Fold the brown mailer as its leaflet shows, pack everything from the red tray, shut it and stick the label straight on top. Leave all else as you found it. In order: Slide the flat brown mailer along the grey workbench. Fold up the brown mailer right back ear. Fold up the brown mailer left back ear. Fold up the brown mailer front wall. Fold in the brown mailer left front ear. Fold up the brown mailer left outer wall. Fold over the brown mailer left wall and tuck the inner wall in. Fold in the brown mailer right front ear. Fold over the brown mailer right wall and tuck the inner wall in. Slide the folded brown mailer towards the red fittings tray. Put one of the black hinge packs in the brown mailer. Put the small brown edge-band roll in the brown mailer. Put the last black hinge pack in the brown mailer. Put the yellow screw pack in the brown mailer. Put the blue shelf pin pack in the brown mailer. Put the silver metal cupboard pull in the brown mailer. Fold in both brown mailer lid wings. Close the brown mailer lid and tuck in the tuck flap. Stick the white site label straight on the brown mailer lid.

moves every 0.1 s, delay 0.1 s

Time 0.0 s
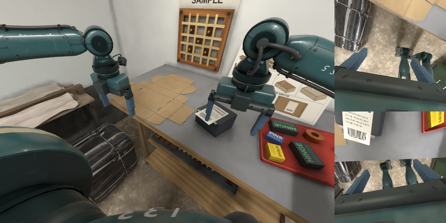C541 R544570316500600499588500453110e599534269 L458574343500600500588500453110e392518306 E528540

hold
R500498500 L500498500
R500491500e500491500 L500491500e500491500
R500483500e500483500 L500483500e500482500
R500477500e500478500 L500477500e500478500
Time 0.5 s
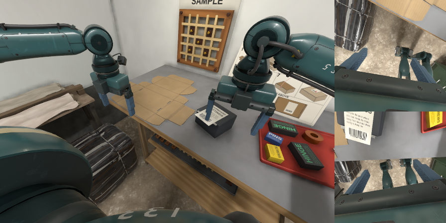C541 R544569316500600499588500453110e599535269 L458574343500600500588500453110e392519305 E528540

R500475500e499477500 L500475500e500478499
R500477500e499479500 L500478500e500480499
R500481500e500482500 L500481500e500482500
R500482500e500482500 L500482500e500481500
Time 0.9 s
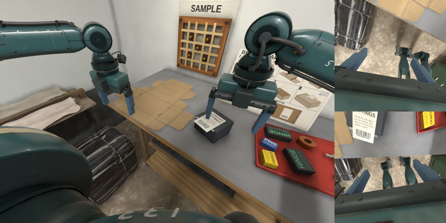C541 R544568316500600499588500453110e599534270 L458572342500600500588500453110e392518305 E528540

R500482500e500481500 L500482500e500481500
R500482500e500481500 L500482500e500481500
R500486500e501483500 L500485500e500483501
R500493500e501490500 Le499489501
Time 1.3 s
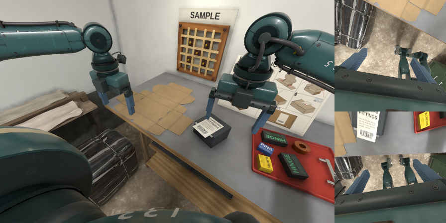C541 R544568316500600499588500453110e599534270 L458572343500600500588500453110e392518305 E528540

hold
hold
hold
hold
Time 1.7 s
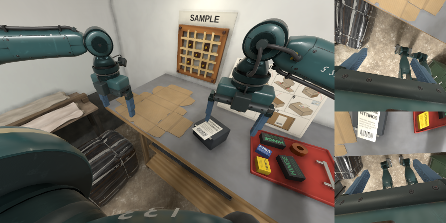C541 R544570316500600499588500453110e599534269 L458574342500600500588500453110e392518306 E528540

L500499500
B500502500
B499505499
B499508497
B499512496
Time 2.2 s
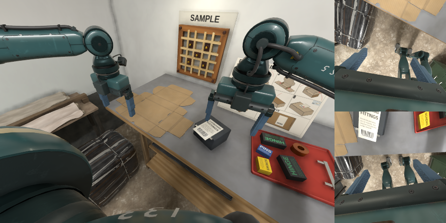C541 R544570316500600499588500453110e599534269 L458574343500600500588500453110e392518305 E528540

B498515495
B497519495
B497522494
B497525493
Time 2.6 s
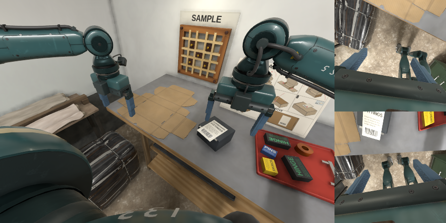C541 R544570316500600499588500453110e600534269 L458574343500600501588500453110e393518305 E528540

B497527491
B497529491
B497532491
B496534490
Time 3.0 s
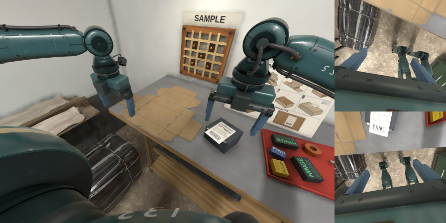C541 R544570316500600499588500453110e600534269 L458574343500600500588500453110e394518305 E528540

B496535489
B495536489
B495538489
B496539489
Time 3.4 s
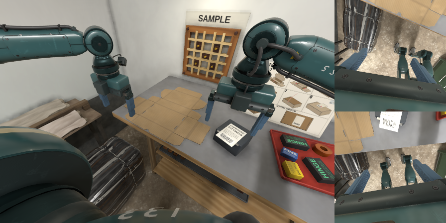C541 R544570316500600499588500453110e601534269 L458574343500600500588500453110e394518304 E528540

B496539488
B496538488
B495538489
B495537489
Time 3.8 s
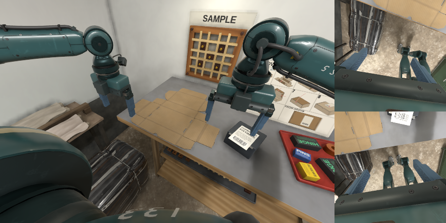C541 R544570316500600499588500453110e601534269 L458574343500600500588500453110e394518304 E528540

B496536489
B496535490
B496533490
B496531491
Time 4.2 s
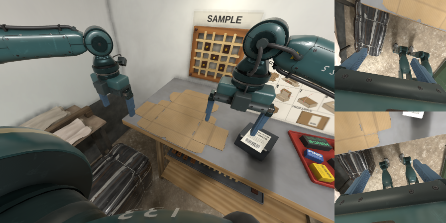C541 R544570316500600499588500453110e601534269 L458574342500600500588500453110e394518304 E528540

B497528491
B497526492
B497523493
B498520494
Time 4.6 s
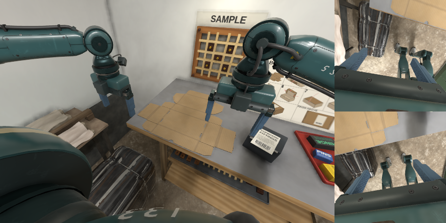C541 R544570316500600499588500453110e600534269 L458574342500600500588500453110e393518305 E528540

B498517495
B498514496
B499511497
B499507498
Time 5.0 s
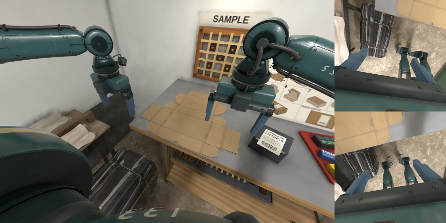C541 R544570316500600499588500453110e600534269 L458574342500600500588500453110e393518305 E528540

hold
hold
hold
hold
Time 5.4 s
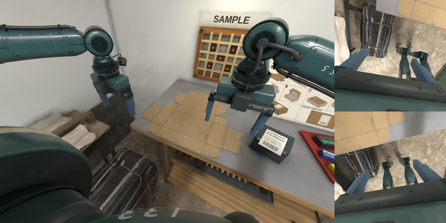C541 R544570316500600499588500453110e599534270 L458574343500600500588500453110e392518306 E528540

hold
hold
hold
E488501
E461503
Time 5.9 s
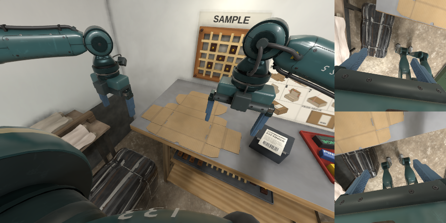C541 R543570316500600499588500453110e599534270 L458574342500600500588500453110e392518305 E528540

E430506
E408508
E408508
E429507
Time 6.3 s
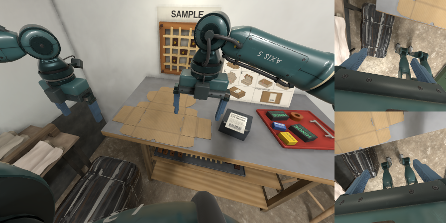C542 R517569325500600499598500481110e584534297 L427574326500600501598500481110e375518271 E511541

hold
hold
hold
hold
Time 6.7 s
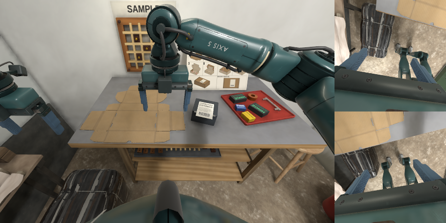C543 R499569327500600499600500500110e570533312 L411573311500600501600500499110e370517247 E500542

hold
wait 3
L497500503501497499500
L491500507503493499500
L485500511505489498500
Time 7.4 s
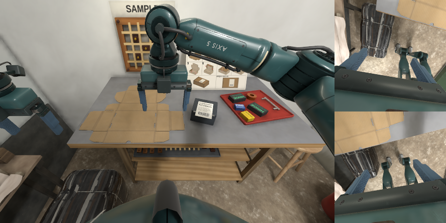C543 R498569327500600499600500500110e569533312 L410573311501600501600499501110e369518247 E500542

L479501515507484496500e494519491
L474504519508480495500e493523489
L470506522509476494500e494527492
L468510524509473493500e494534493
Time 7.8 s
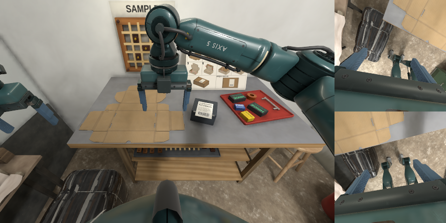C543 R498569327500600499600500500110e569533312 L401574317505599511597492524110e367526243 E500542

L467515525508471491500e495541497
L468520528507471490500e497543503
L473525531506471490500e501543508
L480530534505471489500
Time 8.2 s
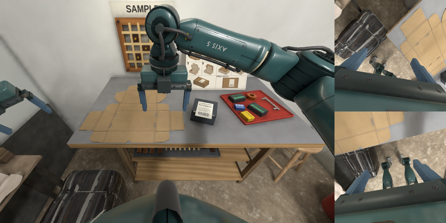C543 R498569327500600499600500500110e569533312 L387580328510596526576475560110e365542242 E500542

L488533538504473489500
L498534542503475490500e513539530
L508532545501477492500e517532536
L517527547501480493500e520527540
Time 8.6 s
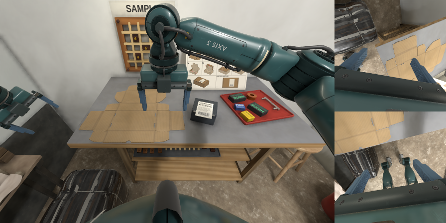C543 R498569327500600500600500500110e569533312 L382594345514592536541461583110e369561252 E500542

L525522548501483495500e523521542
L529516548501486497500e525514542
L532508546502488499500e526508541
L533502543502490501500e525502538
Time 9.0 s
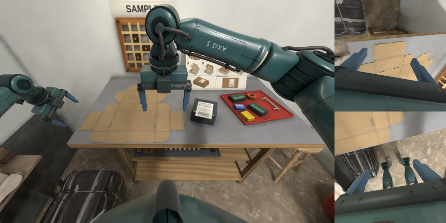C543 R498569327500600500600500500110e569533312 L392604365512591540515459590110e379571271 E500542

L531497538503492502500e524499534
L528493533503493502500e522496529
L524491527503494502500e519494523
L519492521503496502500e514494517
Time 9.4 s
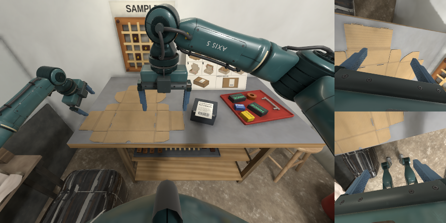C543 R498569327500600499600500500110e569533312 L405603382505590543503456590110e390570286 E500542

L513494514503497502500e510496512
L507496508e505497506
hold
hold
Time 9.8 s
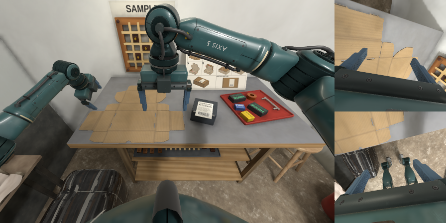C543 R498569327500600499600500500110e569533312 L411601389500589547500453589110e395568292 E500542

hold
hold
R498501499500501501500
R494502499499502503500
R490502498498504506500
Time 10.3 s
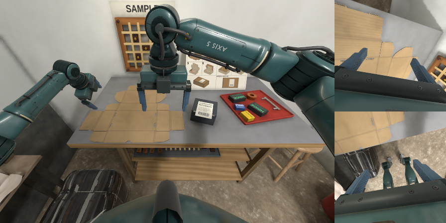C543 R498569327499600499600501499110e569533312 L411600389501588547500453588110e395568292 E500542

R486502496496506508500
R482503495495508510500e502504500
R478503494494510512500
R475501494493512513500
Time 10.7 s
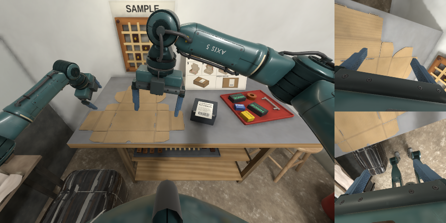C543 R491571325486599494598514488110e569536312 L411600389501588547500453588110e395568292 E500542

R472500493490514515500e499514501
R469498492488515517500e501514501
R467494492486517519500e502513500
R465490493483519520500e503517499
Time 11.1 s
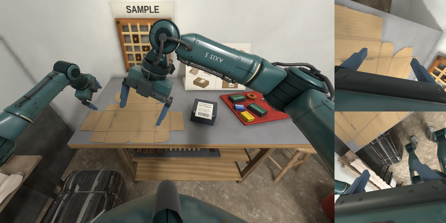C543 R478570322461591485588532464110e569541312 L411601389500588547500453588110e395568292 E500542

R464485495479521521500e502518499
R465480496476522521500e500518499
R467476500473523522500e501521498
R469470505469524523500e502522497
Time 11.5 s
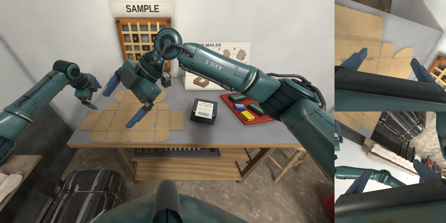C543 R462562320429567477559536427110e570548312 L411601389501588547500453588110e395568292 E500542

R473467511465524523500e502523496
R479464517462523524500e502525495
R485462524459523525500e502525494
R493462532456522526500e502525493
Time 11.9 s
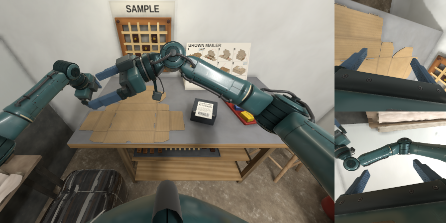C543 R452548326405525482519501402110e570558310 L411601389501588547500453588110e395568292 E500542

R502465539454520527500e501526492
R511470547452519528500e501527491 L500500500
R521476553451518530500
R530484558450517533500
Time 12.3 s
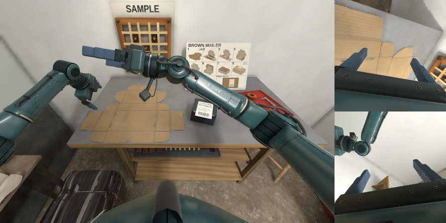C543 R454533344403481511503438421110e570568307 L411601389501588547500453588110e395568292 E500542

R537494561449515535500
R539504562447511536500e497519491
R537511560446508538500e496509496
R534517555448506540500e494503499
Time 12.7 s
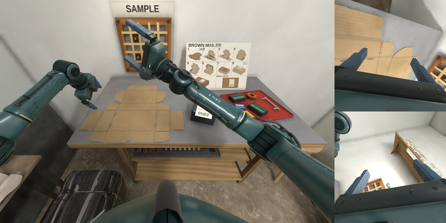C543 R470532370426461555537408484110e570578303 L411600389501588547500453588110e395568292 E500542

R532526550450506540500e494501500
R532534546452507541500e494500501
R531541540455509541500e494499502
R530547532457511540500e494499502
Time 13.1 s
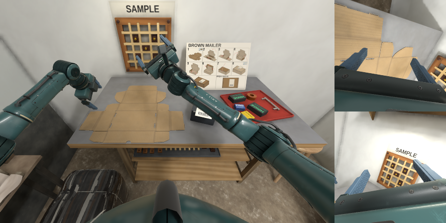C543 R484544392454477586583456533110e568579303 L411601389501588547500453588110e395568292 E500542

R528552525459514539500e494499501
R526554518462516538500e494498502
R522552511465518536500e494496503
R516546505467518533500e493492505
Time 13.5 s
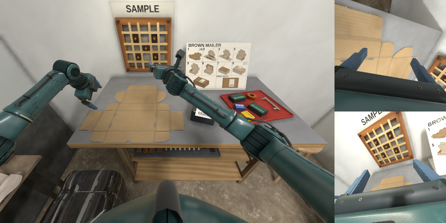C543 R496567402478513597594529518110e566578304 L411600389501588547500453588110e395568292 E500542

R511540500470518531500e492489506
R508535496472519528500e492488506
R506532493474519525500e492488506
R504527490477520522500e492487506
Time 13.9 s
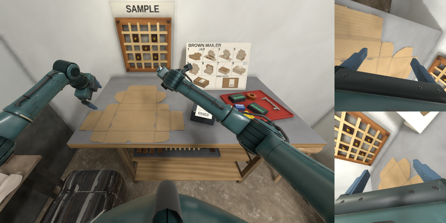C543 R501584401490548587570565471110e562574306 L411600389501588547500453588110e395568292 E500542

R504523488479520519500e493488505
R503520486480519517500e493489505
R502517486482518515500e494490504
R501514486484516512500e495491503
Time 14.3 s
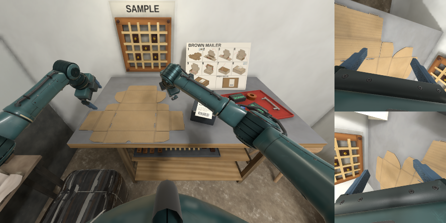C543 R502594395497572570536566434110e559569308 L411601389501588547500453588110e395568292 E500542

R501511486486515510500e495491503
R501509487488513508500e497493502
R500506489490511506500e496494502
R500505491492509504500e496495502
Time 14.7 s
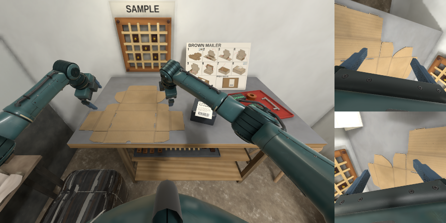C543 R503599390499584554511554417110e557566309 L411601389501588547500453588110e395568292 E500542

R500503492494507503500e498496501
R501502495496505503500e500497501
R501501497497503502500
hold
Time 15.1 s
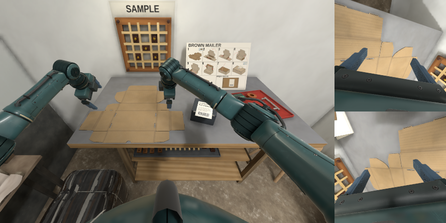C543 R503600387500588547500547412110e556564310 L411600389501588547500453588110e395568292 E500542

hold
R500501502500500500486 L500502502500500500486
R500503504500500500472 L500503503500500500472
R500504505 L499504504
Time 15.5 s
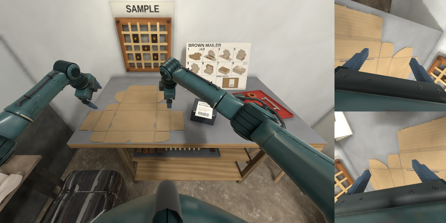C543 R503601387500589546499546411101e556564310 L411601390501588547500453588100e395568292 E500542

R501504504501500500472 L499504504500500501473
R501504504 L499504504
R501505504500500499476 L500504504500500500477
R500504504 L499504504
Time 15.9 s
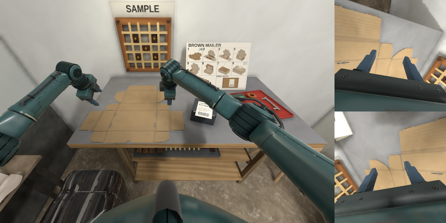C543 R503603389500588547499547412065e555564310 L411603391500588547501453588064e397568293 E500542

R501504504500500500480 L499504504500500500481
R502504504 L499504504
R501505504500500500481 L499505504500500500481
R501505505 L498505504
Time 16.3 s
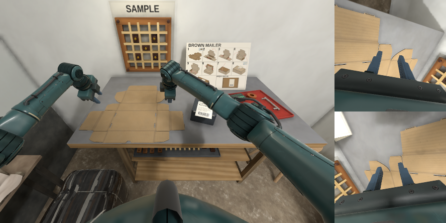C543 R504605391501589547499547411036e554564310 L411604393500588547501453588036e398568294 E500542

R502506505500500500481 L498506505500500500481
R503507506 L498507506
R504510507500500500482 L496509507500500500482
R508516509 L492516509
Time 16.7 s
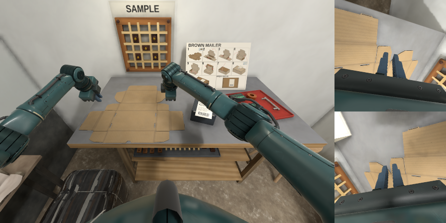C543 R505608393501589547499547411008e552564310 L410608395500589546501454589009e400569296 E500542

R511521511 L489521511
R508515508 L492515508
hold
hold
